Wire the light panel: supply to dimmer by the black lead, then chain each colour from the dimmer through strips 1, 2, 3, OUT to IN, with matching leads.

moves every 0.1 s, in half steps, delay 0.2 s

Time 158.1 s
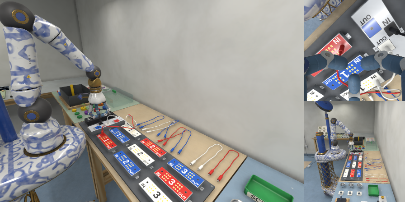C521 R428595438500600500548500588022t500481633i516509633m483509633e389479393

R544496592519506507500
R550494607521506508500
R555496611522508510500
R556498615522508510500
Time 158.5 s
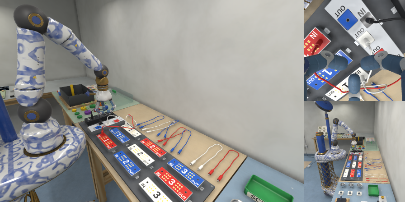C521 R437594457494599512552493585022t500481633i516509633m483509633e402481399

R556506615524508509500
R558528610525508511500
R559552601525510511500e601566538
R559566596525510511500
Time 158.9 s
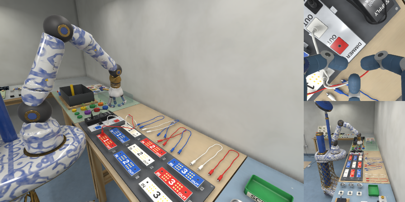C521 R448596481488595527557485580022t500481633i516509633m483509633e420490408

R555570589522508510500
R541578567519506507500
R525584541512504503500
R513574518
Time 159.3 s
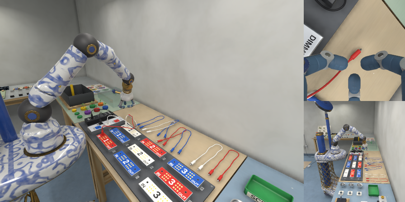C521 R458609498483590539562479575022t500481633i516509633m483510633e439506416

R502554505
R500528500502502499500
hold
hold
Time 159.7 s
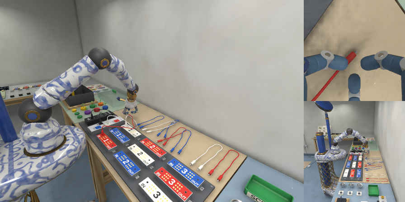C521 R460623502482589543564477574022t500481633i516509633m483509633e444514419

hold
R495500502497498497500
R493502503492498497500
R495510502
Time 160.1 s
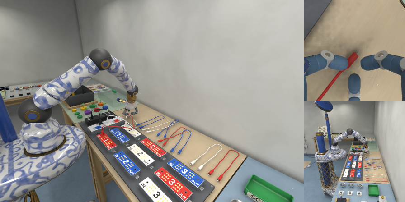C521 R460623501482588543564477573022t500481633i516509633m483509633e444514419

R498518501497500499500
R499514498
hold
R500500500
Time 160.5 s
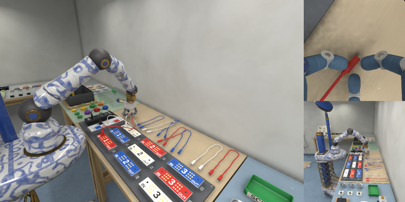C521 R459625502483590540563479575022t500481633i516509633m483509633e443515422

hold
hold
R501502502500498500500
R503506501500496500500
R503510501
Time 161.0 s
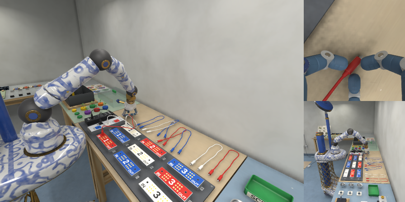C521 R459626502483590540563479575022t500481633i516509633m483509633e443515422

R500510500
R500508500
R500508500
R500508500
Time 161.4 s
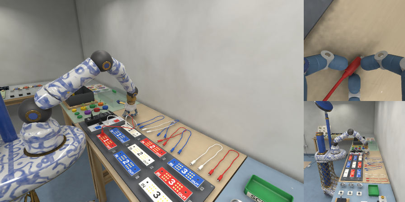C521 R460628502483590540562479576022t500481633i516509633m483509633e444517422

R500506500
hold
hold
hold
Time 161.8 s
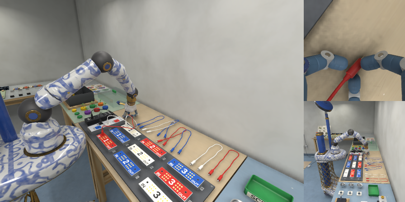C521 R460629502483590540562479576021t500481633i516509633m484509633e445518423

Rt500503500m502498500
Rt500505500m504497500
Rm504497500
Rt500504500m505498500
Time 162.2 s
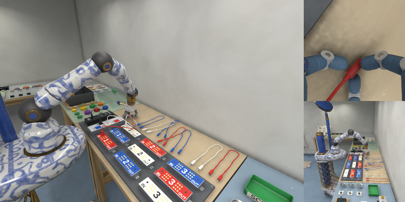C521 R460629502483590540562479576020t500483633i516509633m485509633e445518423

Rt500500499i498499499m501500499
Rt500502498i495498497m504498497
Rt500504497i492496496m506496495
Rt500505497i492496496m507495495
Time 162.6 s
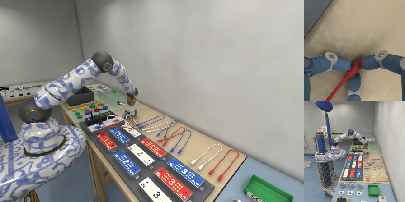C521 R460629502483590540562479576015t500486632i516509632m488507633e445518423

Rt500505497m507495495
Ri494496497
Rt500505496i495496498
hold
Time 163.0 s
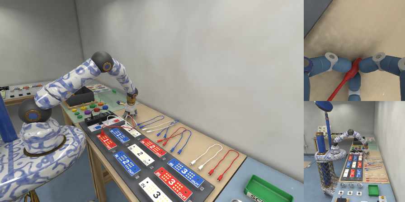C521 R460628502483590540562478576012t500487632i513508630m489507632e445518423

hold
hold
R500504500499500498500
R500500500t500504497i496498499m506495495
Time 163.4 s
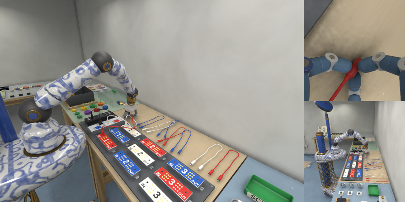C521 R460628502483590540562478576011t500487631i513507630m489507632e445518423

R499490498m505495496
R499480498t500504498i497498500
R500472500i498499500m504495496
R498468501t500502499i502501501m502496498
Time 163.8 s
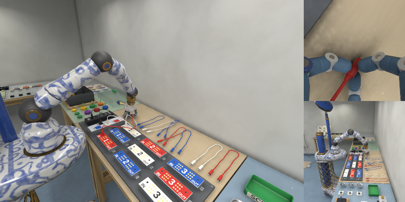C521 R460627502483590540562478576010t500487631i512506630m489507632e444516422

R500468500
R500474500
hold
R498496501
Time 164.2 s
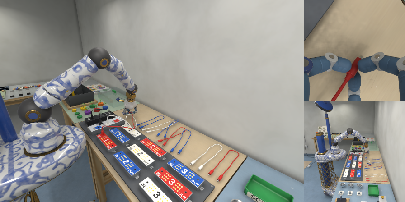C521 R460621502483590540562478576012t500486632i513507631m489506632e442512421

hold
hold
R500502500
R500506500
R500510500
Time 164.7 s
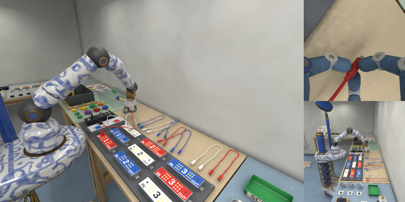C521 R459620502483590540562478576012t500486632i514507631m489506632e441512421

R500512500
R501512502
R503510501t500501499i499500499m501498499
R500510500
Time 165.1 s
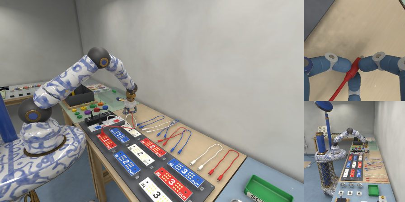C521 R459622502483590539562478576012t500486632i514507631m489506632e442514422

R499512498
R499512498m501498499
R500512500
R500510500
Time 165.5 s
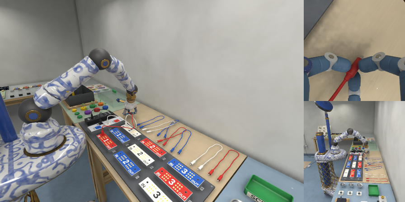C521 R459625502483590540561478576012t500486632i513507631m488507632e443515422

R500510500
R500508500
R500506500
R500506500
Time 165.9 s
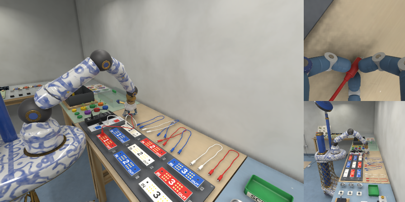C521 R459627502483590540562478576012t500486632i513507631m488507632e444516423

R500506500
R500506500
hold
hold
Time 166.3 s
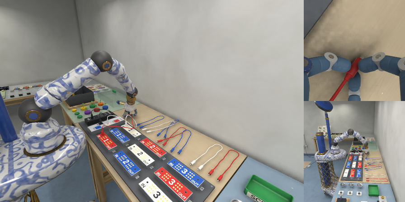C521 R459628502483590540562478576012t500486632i513507631m488507632e444517423

Rt500502499m502497498
Ri498499500
Ri499499500
Rt500501500m501499500
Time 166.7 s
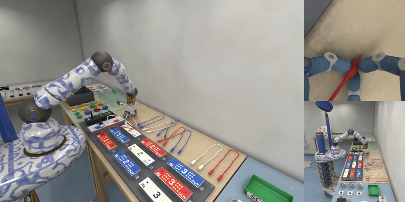C521 R459628502483590540562478576013t500486632i513508630m488506632e444517423

Rt500499500i501500500m500501500
R500494500i501501500m499501500
R500484500t500500499m500500499
R500470500t500500499m499500500
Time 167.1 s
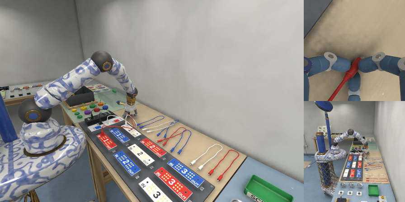C521 R459628502483590540562478576014t500485632i513508631m487507632e444517423

R499460498t500498500i502501500m498501500
R500470500t500497500i501500500
R500488500t500498500i500499500
Rt500499500i500500501m498501500
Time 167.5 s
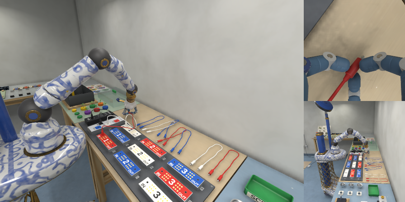C521 R459622502484590540562478576017t500483632i515509631m486508632e442513421

Ri501501501
Rt500499501i501501501
Ri501501501
hold
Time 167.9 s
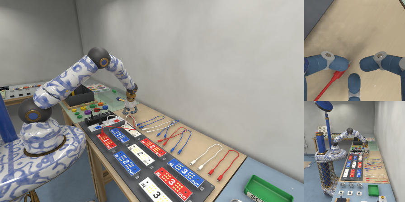C521 R460622502483590540562478576020t500482632i515509632m484509632e442513421

R507498490503502503500
R513496481508504503500
R513502481508504503500
R506508489
R501510497
